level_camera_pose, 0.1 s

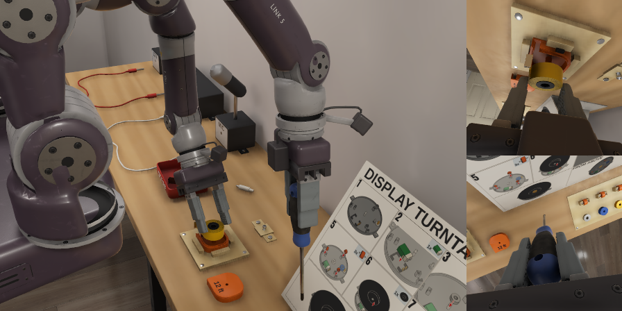R 109 469 610, 7 98 -19, 27 -20 -94, 33. L -29 665 826, 30 81 -50, 86 0 51, 44. Base. Camera 1589, 1 52 85, 100 -1 0
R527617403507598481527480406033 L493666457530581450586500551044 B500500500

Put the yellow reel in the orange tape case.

R527617403507598481527480406001 L493667457529581448588500548039
